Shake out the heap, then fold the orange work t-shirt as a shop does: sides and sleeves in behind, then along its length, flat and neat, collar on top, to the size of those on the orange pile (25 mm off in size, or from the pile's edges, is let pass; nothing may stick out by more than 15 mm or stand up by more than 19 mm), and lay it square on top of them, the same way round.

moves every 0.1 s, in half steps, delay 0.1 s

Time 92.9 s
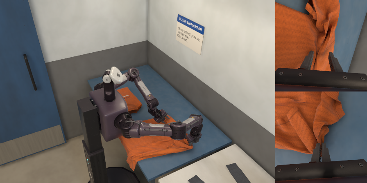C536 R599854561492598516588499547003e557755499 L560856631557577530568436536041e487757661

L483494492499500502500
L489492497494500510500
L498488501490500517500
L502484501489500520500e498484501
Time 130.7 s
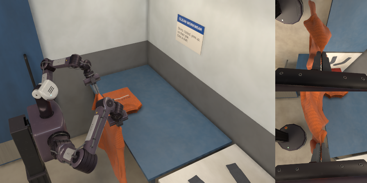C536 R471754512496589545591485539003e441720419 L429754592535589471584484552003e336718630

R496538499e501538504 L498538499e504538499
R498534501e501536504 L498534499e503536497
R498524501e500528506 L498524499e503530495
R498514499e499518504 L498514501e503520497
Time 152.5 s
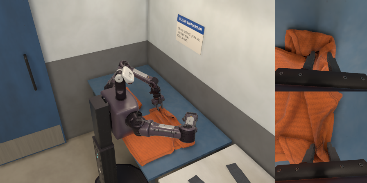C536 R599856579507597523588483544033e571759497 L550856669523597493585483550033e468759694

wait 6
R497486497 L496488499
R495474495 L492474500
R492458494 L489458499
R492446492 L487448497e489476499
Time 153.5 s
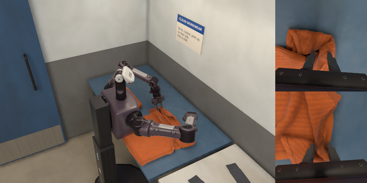C536 R598854578507597523588483544033e570758496 L549854669524597493585483550033e466758695

R492434492498500499500 L488436495502500501500
R490428494495500497500 L492428492505500503500
R491424498493500498500e495462512 L496424491507500504500
R494424500491500496500 L497424490508500506500
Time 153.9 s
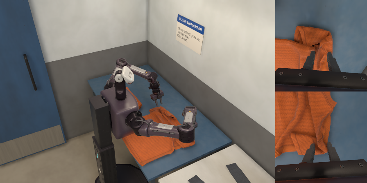C536 R596840577508597522588482545033e568753493 L547840668523597495585482549033e463752694

R492424500490500494500 L499424490507500504500
R492426500491500496500 L499424488507500504500e518456481
R492424500491500496500e490446525 L499424488510500506500e520438472
R492424500491500496500e482432525 L499426488510500506500e516430465
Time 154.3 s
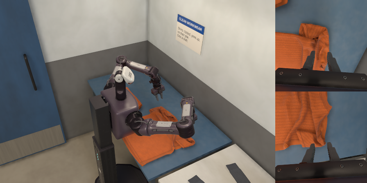C536 R595823577511598515587483546033e567745496 L547823665519598501586483548033e465744691

R494432500493500496500e476434525 L499434488507500504500e509430463
R494442500493500496500e475440523 L498442492507500502500e506438461
R496456499e482458519 L498454494505500503500e505458472
R496470501498500499500 L499470496e508480483
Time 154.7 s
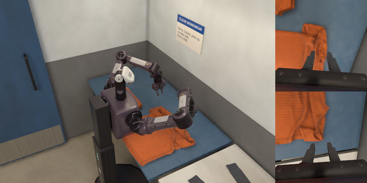C536 R594808577515598510587482547033e561730500 L547808663516598507586482547033e466729683

R498484501 L499486498
L498496499502500499500
L498498499
L498498499500500500500
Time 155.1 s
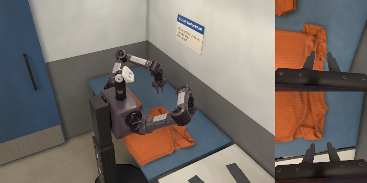C536 R594804577515598509587483547033e560727501 L547804663515598508586483547033e466726681

hold
R498500501 L498500499
R499508504500502500500 L501508498
R498518509500504500500 L506518492498502501500
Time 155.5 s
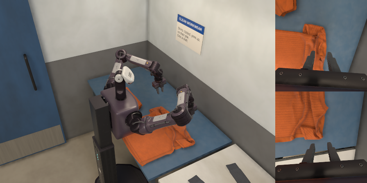C536 R594804577515598509587483547033e560728501 L547804663515598508586483547033e467726681

R497528513501508502500 L511528487
R498538517501512504500 L516538483498502501500
R500548523503514503500 L520546480496502501500
R500552525503514503497 L523552477494502502500
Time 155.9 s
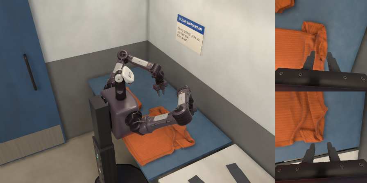C536 R594810580514599508590484542033e563730504 L550810660515599507587484546033e471728681

R498554525503516503500 L523554477496504499500
R497554528503516503500 L523554477496504499497e540522494
R499554527503516503500 L523554477496502501500e541522491
R498554525503516503500 L523554477496502499500e541524489
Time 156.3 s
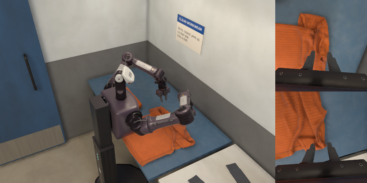C536 R594821585512599508594486532033e567735511 L555821656514599503588486545033e479733681

R498554525503514503500 L523554476494504500500e539530492
R498552525503514503500 L521552478e541532489
R498548523503514503500 L520548480496502501500e536528488
R497542521502512501500 L516540481496502501500
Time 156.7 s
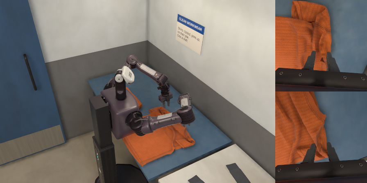C536 R594834592510599509597488520030e571741518 L561834651513599499589488543030e488739679

R498530515502510501500 L511530485498502499500
R498518509502506501500e504510515 L508520490498502499500
R499508504e501502512 L503508495
hold
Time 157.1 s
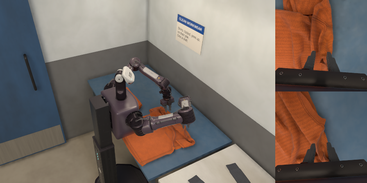C536 R594843596509599509599490511030e572745522 L565843647513599496590490542030e492743677

hold
hold
R498502501500502500500 L498500501
R497508503500504500500 L497504503
